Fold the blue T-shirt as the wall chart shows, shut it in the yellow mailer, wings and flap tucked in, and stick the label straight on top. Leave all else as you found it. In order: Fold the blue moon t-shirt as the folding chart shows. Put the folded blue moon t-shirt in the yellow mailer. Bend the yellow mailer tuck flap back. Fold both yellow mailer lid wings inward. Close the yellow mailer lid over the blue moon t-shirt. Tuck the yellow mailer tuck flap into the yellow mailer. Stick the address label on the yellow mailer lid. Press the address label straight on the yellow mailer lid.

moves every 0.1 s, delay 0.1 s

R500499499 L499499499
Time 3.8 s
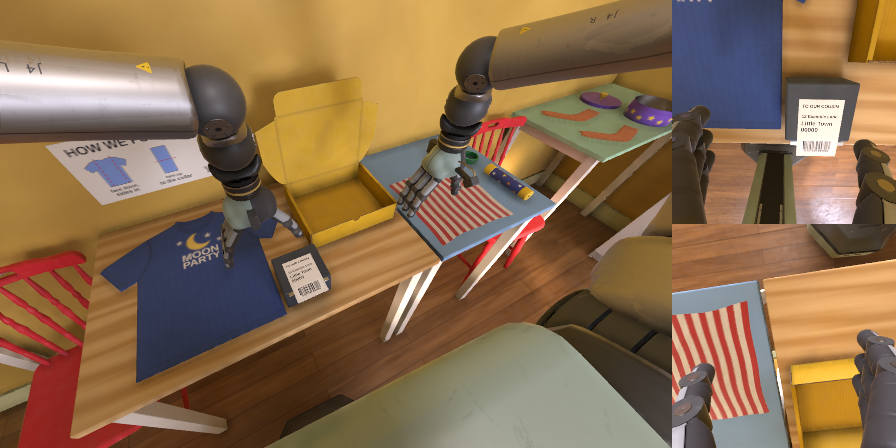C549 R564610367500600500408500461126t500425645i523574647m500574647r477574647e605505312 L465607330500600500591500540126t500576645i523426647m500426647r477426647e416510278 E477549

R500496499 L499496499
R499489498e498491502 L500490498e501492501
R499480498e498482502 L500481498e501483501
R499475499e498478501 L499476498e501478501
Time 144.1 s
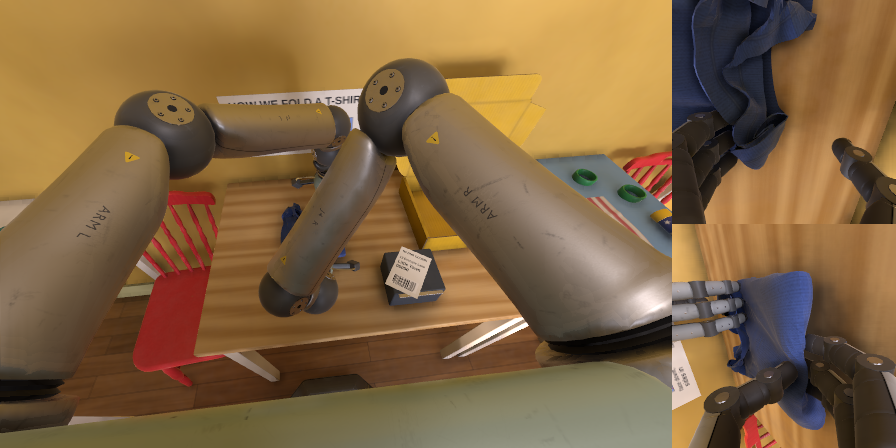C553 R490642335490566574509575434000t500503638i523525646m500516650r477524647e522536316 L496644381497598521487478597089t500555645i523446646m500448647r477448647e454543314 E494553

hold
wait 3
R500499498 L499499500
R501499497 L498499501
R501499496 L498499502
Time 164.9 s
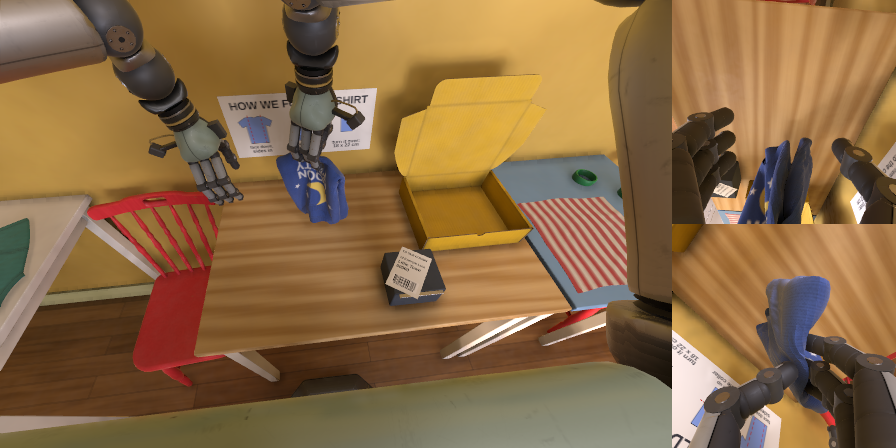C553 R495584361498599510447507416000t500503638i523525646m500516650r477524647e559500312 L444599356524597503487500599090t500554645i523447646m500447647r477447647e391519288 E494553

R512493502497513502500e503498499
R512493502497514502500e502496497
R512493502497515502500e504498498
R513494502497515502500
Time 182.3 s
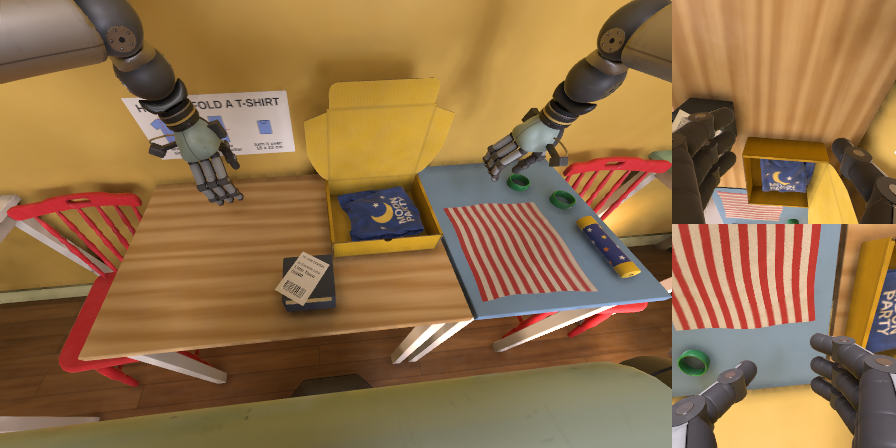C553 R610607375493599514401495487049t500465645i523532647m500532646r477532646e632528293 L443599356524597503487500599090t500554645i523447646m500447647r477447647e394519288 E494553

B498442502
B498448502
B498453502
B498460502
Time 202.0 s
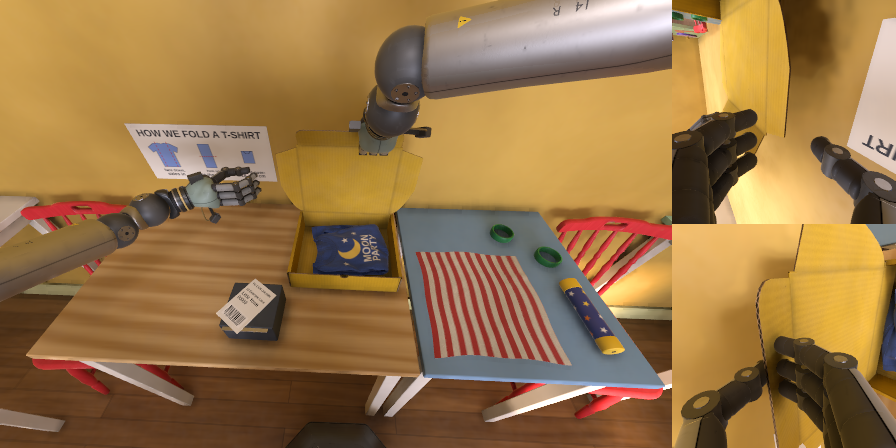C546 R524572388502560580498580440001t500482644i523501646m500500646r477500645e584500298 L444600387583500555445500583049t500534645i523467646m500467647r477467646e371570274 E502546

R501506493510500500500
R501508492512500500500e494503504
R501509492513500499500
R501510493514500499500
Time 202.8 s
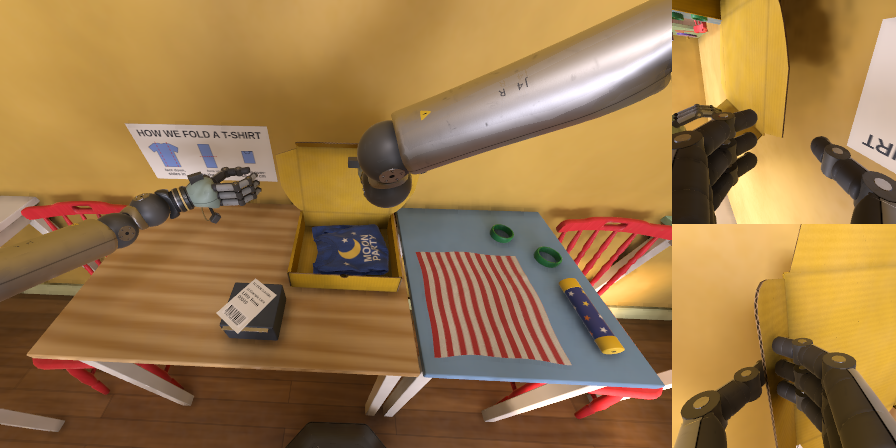C546 R524577384502528596499596472000t500481644i523499645m500499645r477499644e578504303 L444600387583500555445500583049t500534645i523467646m500467647r477467646e372570274 E502546

R502508498506500500500i500497499
Rr500496498
hold
hold
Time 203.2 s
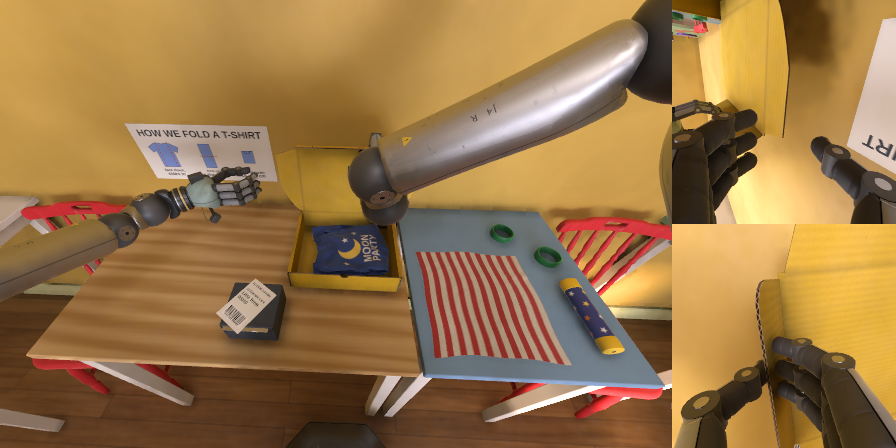C546 R524579383502521598499598479000t500481644i523499645m500499645r477499644e573507306 L444600387583500555445500583049t500534645i523467646m500467647r477467646e372570274 E502546

Re503507504
Re516519508
R502502499500500500500e525531511
Re527536511
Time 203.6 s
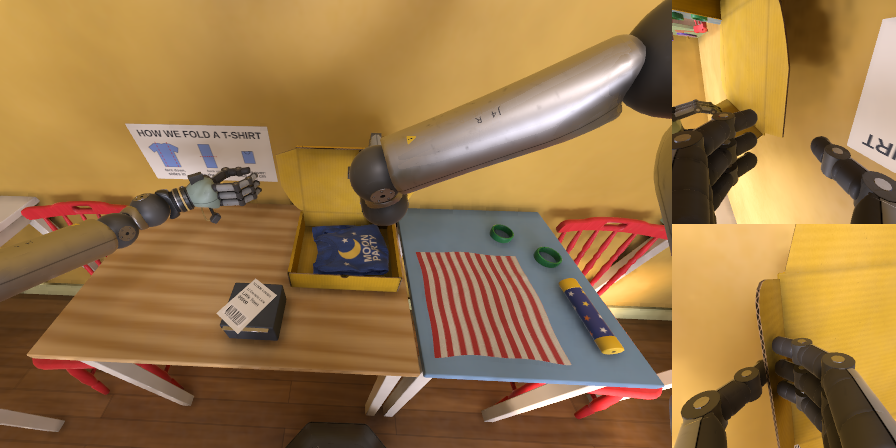C546 R524579383502521598499598479000t500481644i523499646m500499645r477499644e579514308 L444600387583500555445500583049t500534645i523467646m500467647r477467646e372570274 E502546

Re525537510
Re523538508
R503502500e520538506
Re519538504
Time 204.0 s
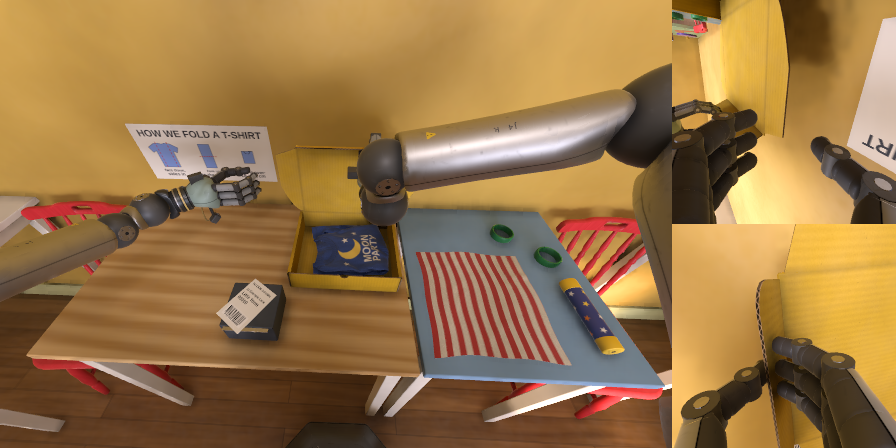C546 R524579383502521598499598479000t500482644i523499646m500499645r477499644e587526311 L444600387583500555445500583049t500534645i523467646m500467647r477467646e371570274 E502546

Re517538503
Re515537501
R503502499501500499500e511530500
R503503498502500499500e507518500
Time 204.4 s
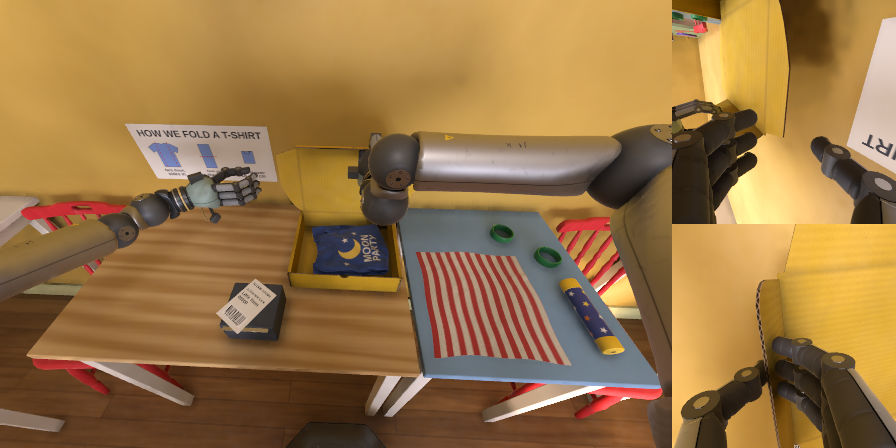C546 R524579383502521598500598479000t500482644i523499646m500499645r477499644e595545312 L444600387583500555445500583049t500534645i523467646m500467647r477467646e371570274 E502546

R502506497504500500500e503506500
R502509497506500500500m500498499e502499500 Le503498502
R502511497508501500500
R503513497509501500500
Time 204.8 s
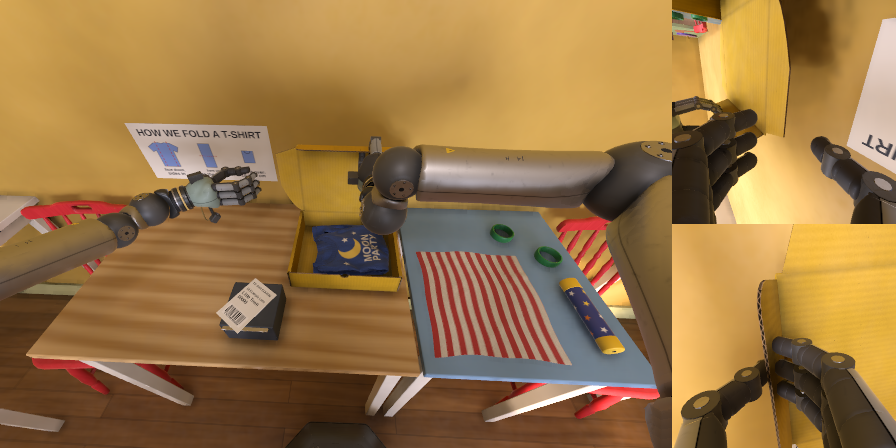C546 R524581383502513599500599487000t500482644i523499646m500499645r477498644e596547312 L444600387583500555445500583049t500534645i523467646m500467647r477467646e372570274 E502546

R502514497509500499500
R502513499510500499500
R503513500509500500500
R503512501508500500500
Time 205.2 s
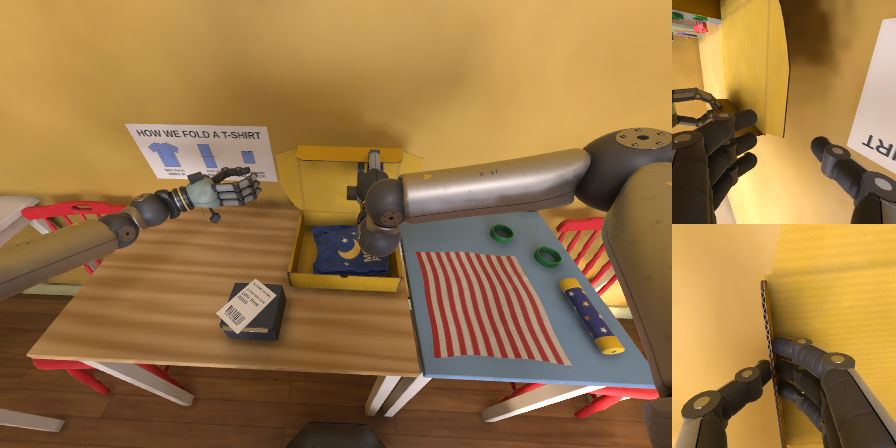C546 R524586383502499600500600501000t500482643i523499646m500499645r477499644e591543314 L444600387583500555445500583049t500534645i523467646m500467647r477467646e372570274 E502546

R503510502508500500500r500495498
R503508501506501500500
R503505500503501500500m500497498r500494497
R503503500501500500500
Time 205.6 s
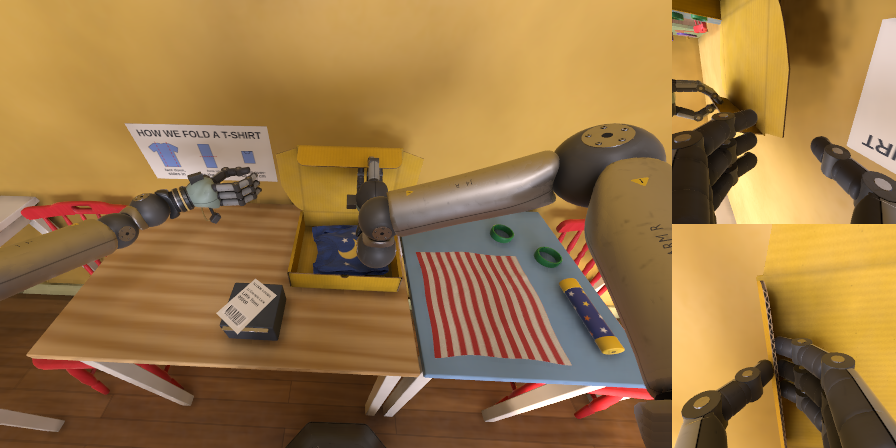C546 R524589383503488599500599512000t500483643i523499646m500499646r477499645e585543315 L444600387583500555445500583049t500534645i523467646m500467647r477467646e372569274 E502546

hold
hold
R502500499499500500500t500509497m500497499r500495497
R502499499497500500500t500504499i500499500m500499500r500498499
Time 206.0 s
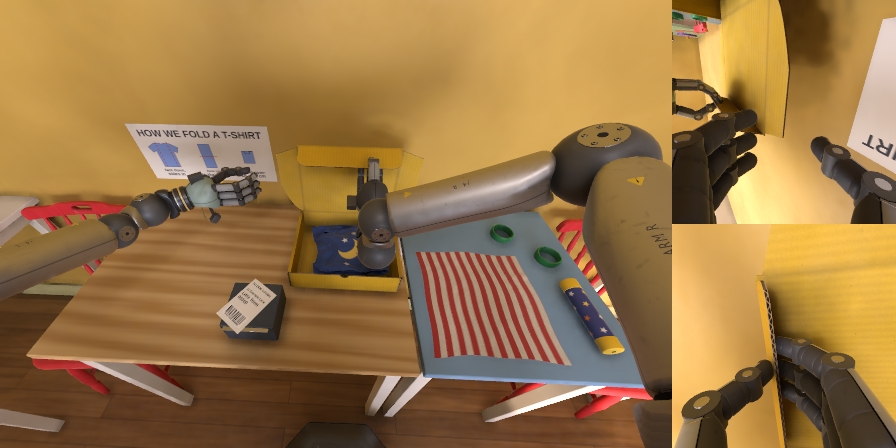C546 R524589383502488599500599512000t500483643i523499646m500499645r477499645e584543316 L444600387583500555445500583049t500534645i523467646m500467647r477467646e372569274 E502546

R503496499496500500500t500499500i500501500m500501500r500501500
R503494499495501500500
R502492498493501501500i500501500m500501500r500501500
R501490497493500501500t500500499i500502500m500502500r500502500
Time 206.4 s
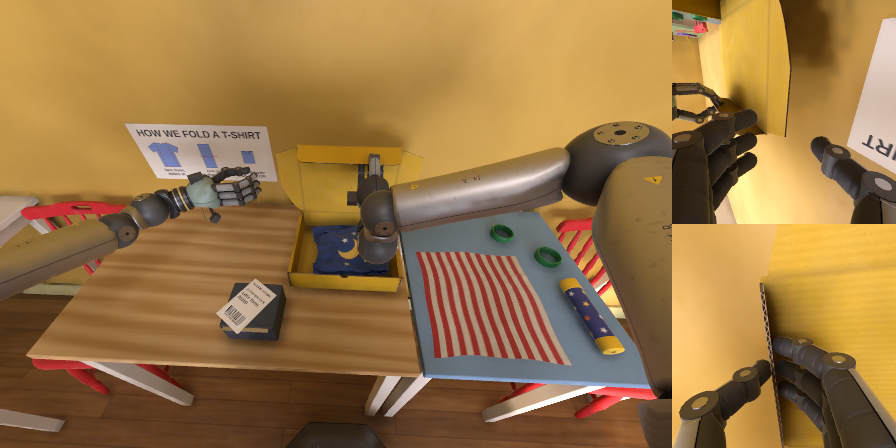C546 R524587383503496600500600504003t500480644i523500646m500500645r477500645e589543314 L444600387583500555445500583049t500534645i523467646m500467647r477467646e371569274 E502546

R501489497494500500500t500499499i500503500m500503500r500503500
R501488496494500500500t500495500i500508500m500508500r500508500
R502488493494499500500t500489500i500515500m500515501r500516501
R503488489495499500500t500484501i500520501m500521502r500521502
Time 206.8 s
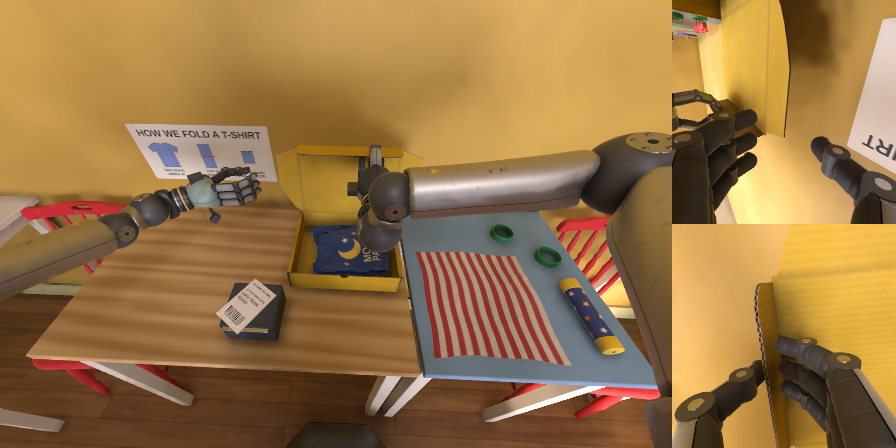C546 R524583382503504600500600496011t500476644i523504646m500504645r477504645e593544313 L444600387583500555445500583049t500534645i523467646m500467647r477467646e371569274 E502546

R504488482495500501500t500480500i500522501m500519501r500520501e527547489
R507487478496500501500i500519501m500518501r500518501e525562484
R509488477497500500500t500491500i500514500m500513500r500513500e517561482
R507489478t500498501e507552482
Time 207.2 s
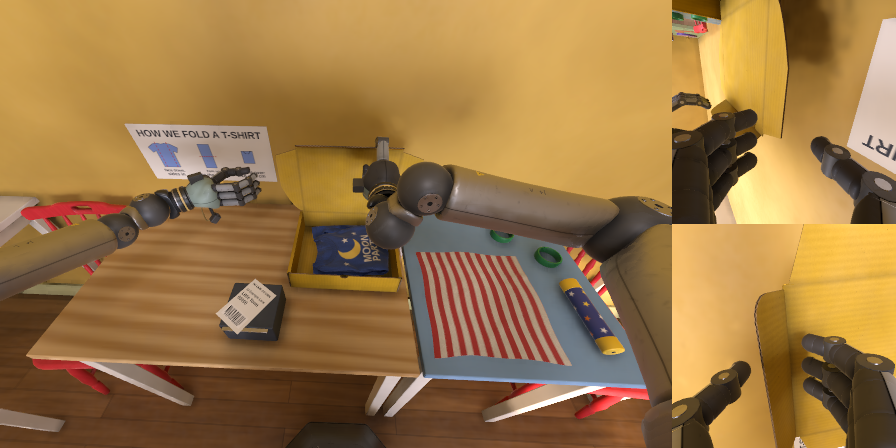C546 R527578374502513599499599487054t500457644i523529647m500528647r477529647e605571305 L444600387583500555445500583049t500534645i523467646m500467647r477467646e371569274 E502546

R505491483499500500500t500501501e502536487
R503493488t500503501e500521491
R502496493t500503500e500507497
Rt500504500e500498500
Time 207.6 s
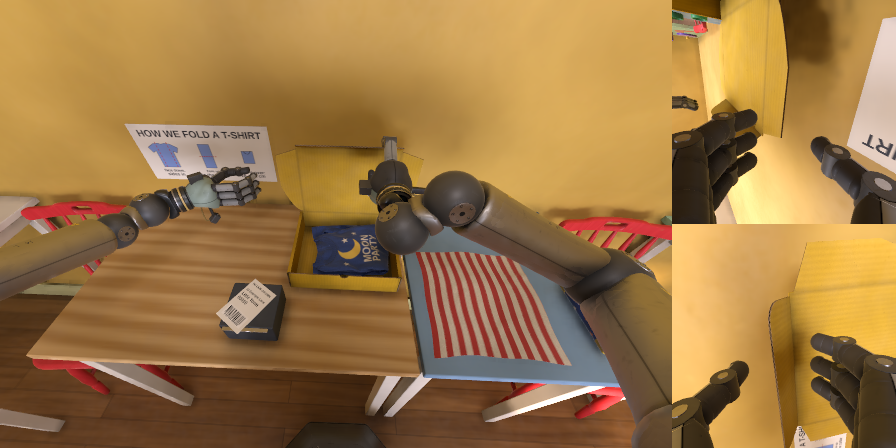C546 R529576370502514599500599486056t500459645i523533647m500532647r477533647e606584300 L444600387583500555445500583049t500534645i523467646m500467647r477467646e371569274 E502546

hold
Rt500504500
R502499498t500501500i500498500m500498500r500498500
R503499498500500501500t500504500
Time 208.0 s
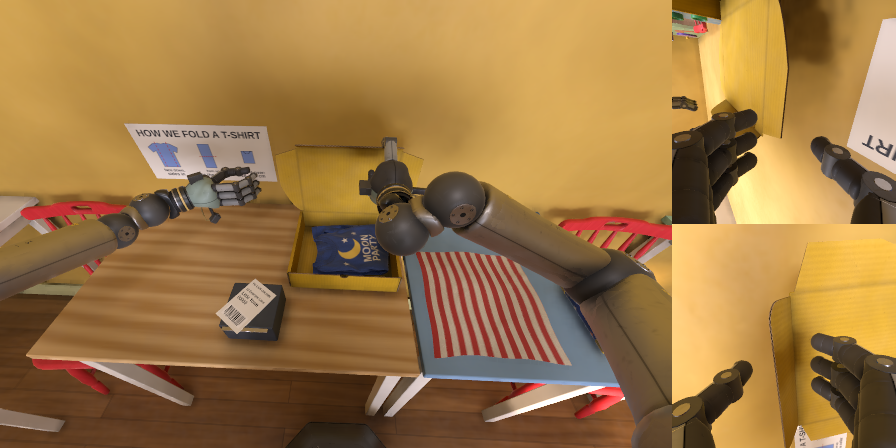C546 R529576369502514599499599486053t500462645i523533647m500533647r477533647e606584300 L444600387583500555445500583049t500534645i523467646m500467647r477467646e371569274 E502546

R505500498499499503500t500505500
R508501498498498505500
R510502497498497506500t500502500i500499500m500498500r500499500
R511503497497497506500t500506498i500496499m500496499r500496499
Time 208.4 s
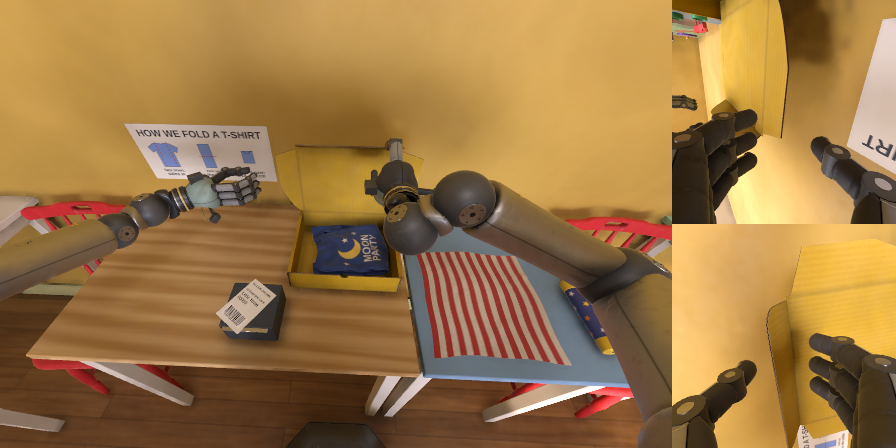C546 R531577369499516599495599484048t500465645i523531647m500531647r477531647e609582299 L444600387583500555445500583049t500534645i523467646m500467647r477467646e371569274 E502546

R510502497497497506500t500501500i500499500m500499500r500499500
R508503497497496507500t500502500m500501500e525430495
R509502498497497507500e524420491
R513502498497498507500e521432482
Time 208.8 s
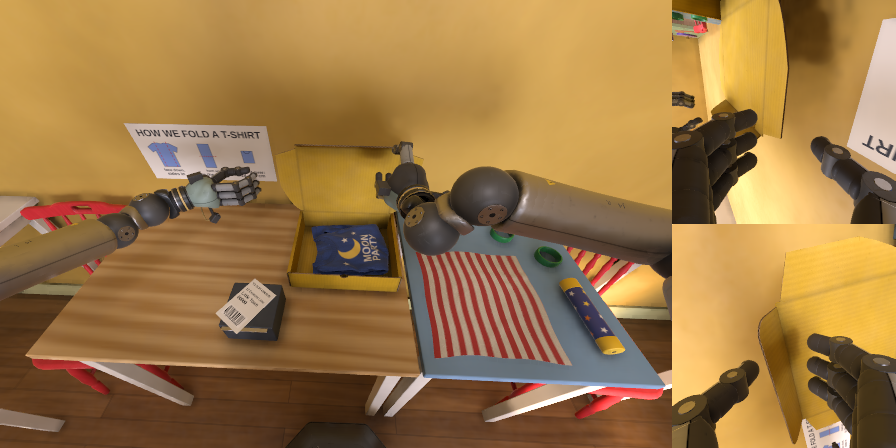C546 R535578369493519598486597480044t500468645i523530647m500529647r477530646e619561298 L444600387583500555445500583049t500534645i523467646m500467647r477467646e371569274 E502546

R512503497496497507500e518450478
R514504498496496508500e520468474
R518505498495495511500e526484466
R521506498495493514500e531502460
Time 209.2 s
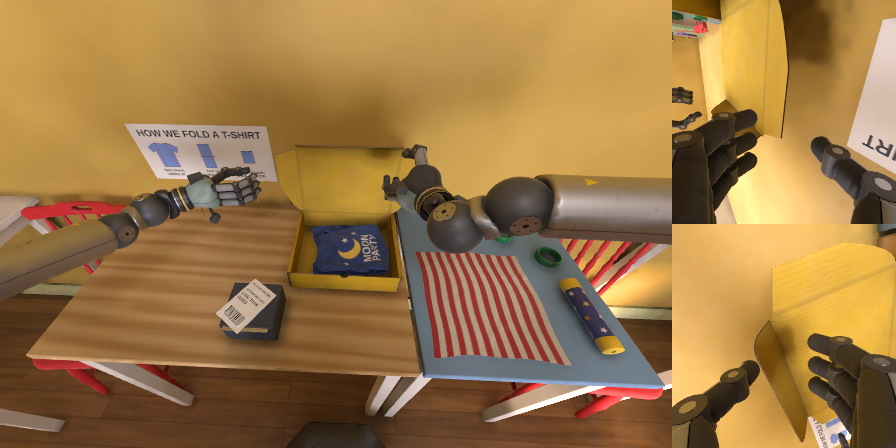C546 R540580369487524596476593474044t500468645i523530647m500530647r477530646e628539289 L444600387583500555445500583049t500534645i523467646m500467647r477467646e371569274 E502546

R522506498495492516500
R522507499494492517500
R521508499494493517500
R520509499494493516500
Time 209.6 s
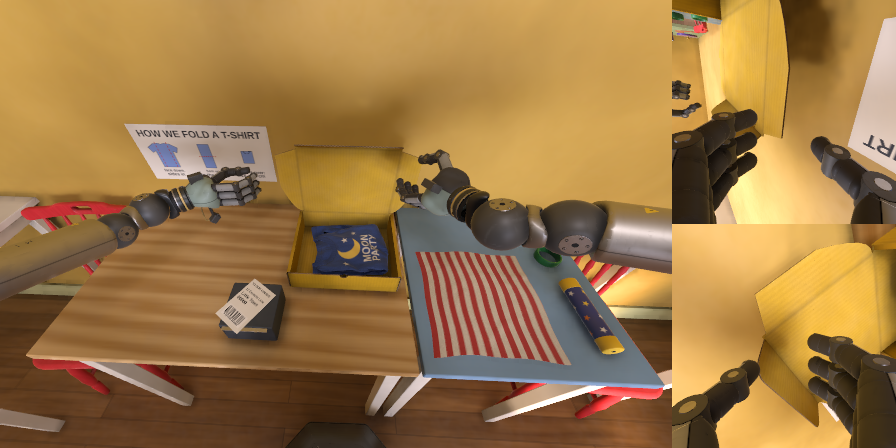C546 R549584369470527591458582462044t500468645i523530647m500530647r477530646e640543272 L444600387583500555445500583049t500534645i523467646m500467647r477467646e371569274 E502546

R520509500494492516500
R518509500494492516500
R517508501494493516500
R516509502494493516500
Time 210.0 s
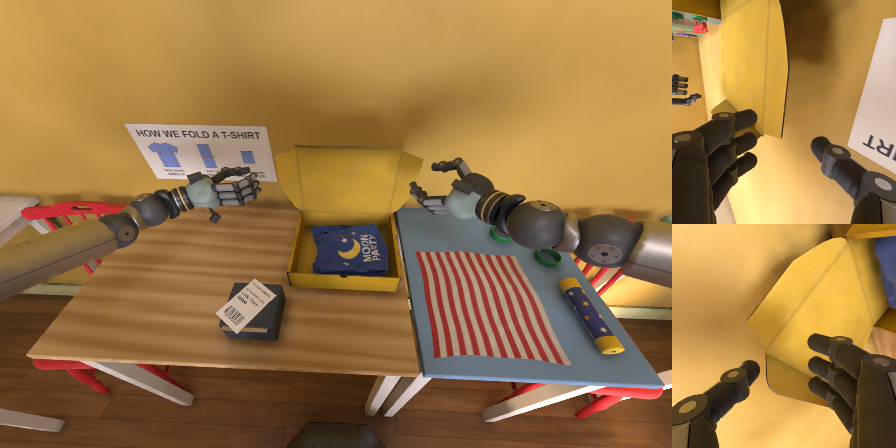C546 R557588369454527585444565449044t500468645i523530647m500530647r477530646e646548259 L444600387583500555445500583049t500534645i523467646m500467647r477467646e371569274 E502546

R516509505494492516500
R516509506494492516500
R516508508494493517500
R515508509493493516500
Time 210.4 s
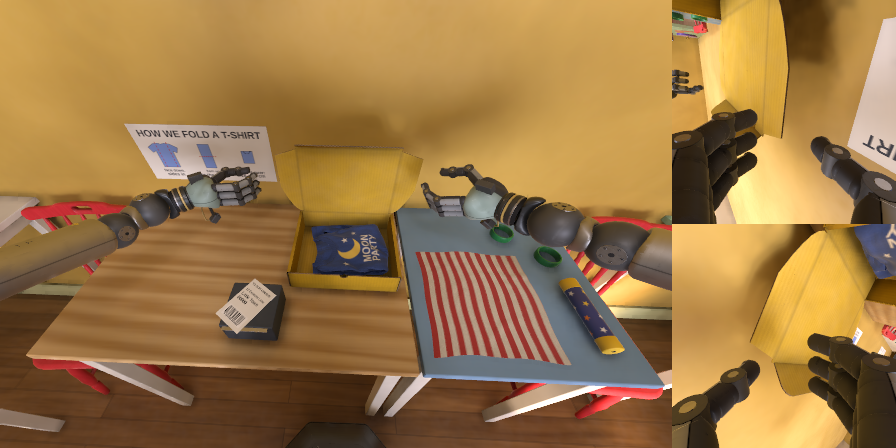C546 R565593372438520576436542436044t500468645i523530647m500530647r477530646e647552256 L444600387583500555445500583049t500534645i523467646m500467647r477467646e371569274 E502546

R514509511494493516500e495502517
R513509512494493516500
R512508512495493514500
R510507511495494513500
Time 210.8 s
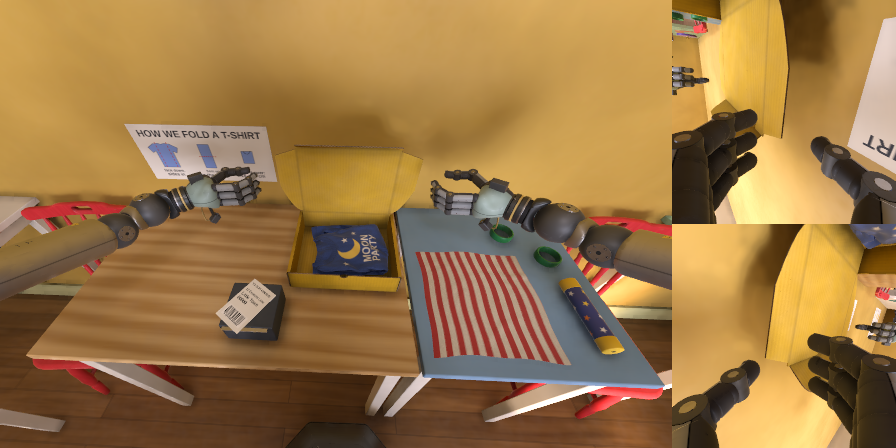C546 R570597378426511567436520426044t500468645i523530647m500530647r477530646e645554262 L444600387583500555445500583049t500534645i523467646m500467647r477467646e371569274 E502546

R508505510496495512500
R507505509496496510500
R506504508497497508500
R504503506498497506500
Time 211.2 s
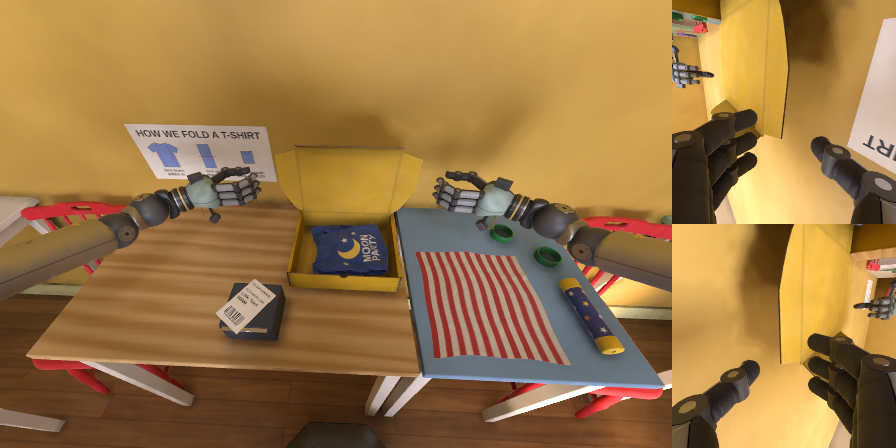C546 R573599382421503561439505421044t500468645i523530647m500530647r477530646e642558269 L444600387583500555445500583049t500534645i523467646m500467647r477467646e371569274 E502546

R502502503498498505500
R501501501499499503500
R501499500
hold
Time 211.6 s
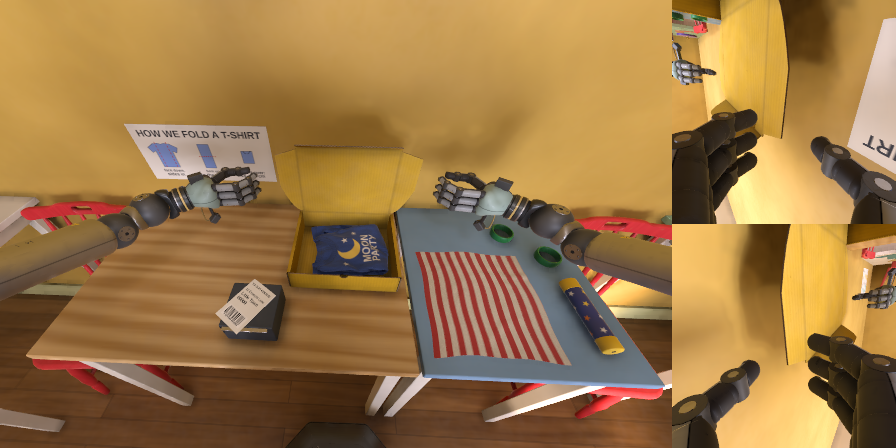C546 R574600383419500559441500419044t500468645i523530647m500530647r477530646e641561271 L444600387583500555445500583049t500534645i523467646m500467647r477467646e371569274 E502546

R500499499
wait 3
R499499499
R499499500
hold
hold
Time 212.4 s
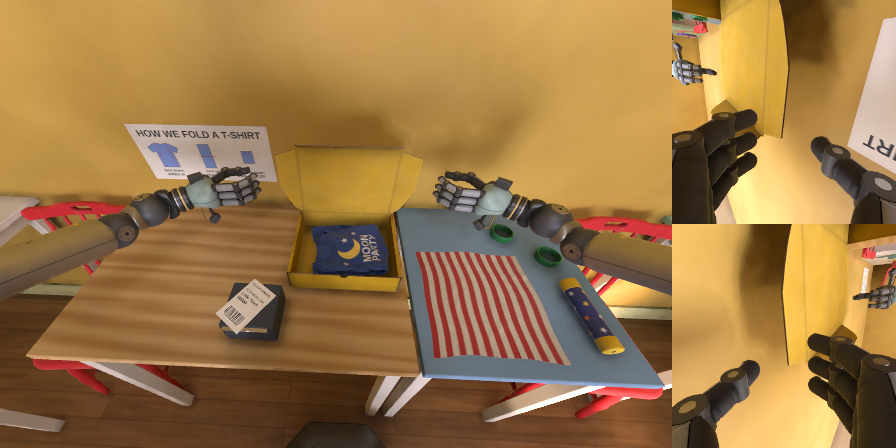C546 R574600384420500559441500420044t500468645i523530647m500530647r477530646e640561272 L444600387583500555445500583049t500534645i523467646m500467647r477467646e371569274 E502546

R499499499m500499500
R498499501500499501500t500504500i500496500m500496500r500496500 L502499501t500497500i500504500m500504500r500504500
R497499504t500505500i500495500m500495500r500495500 L504499505501501500500t500493500i500507500m500507500r500507500
R494499508500498500500i500495500m500495500 L507500510501502500500t500490500i500510500m500510500r500510500
R492499512500497500500t500505500i500495500m500495500r500495500 L510500513500503500500t500497500i500501500m500502500r500501500
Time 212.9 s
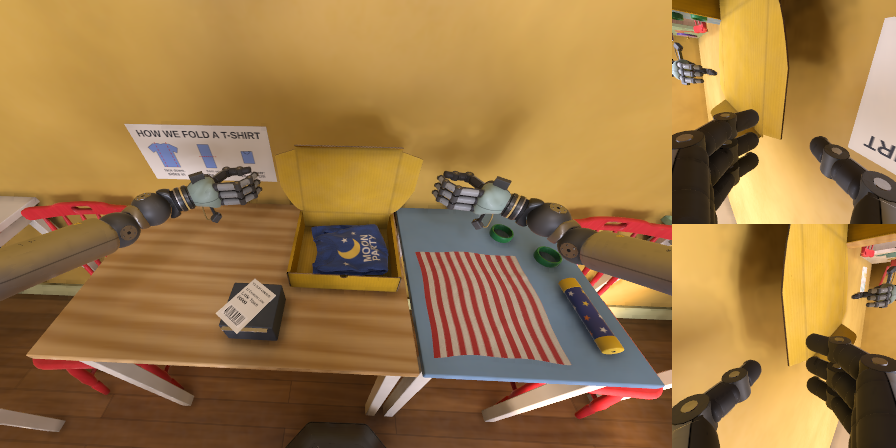C546 R573600385419500558442500419038t500471645i523527647m500527647r477527646e639562274 L445600389584500555445500584042t500531645i523471646m500471647r477472646e373571277 E502546

R490500513500496500500t500505500i500495500m500495500r500495500 L513500514500503500500t500487497i500506499m500507499r500506499
R488500511500497500500t500501500i500499500m500499500r500500501 L515499513500503500500t500499500i500502500m500502500r500502500
R487498508500497500500t500504499i500498500m500497500r500498500 L516499510500503500500t500496500i500504500m500504500r500505500
R486497505500497500500t500501500m500499500 L516499506500503500500t500497500m500502500r500502500
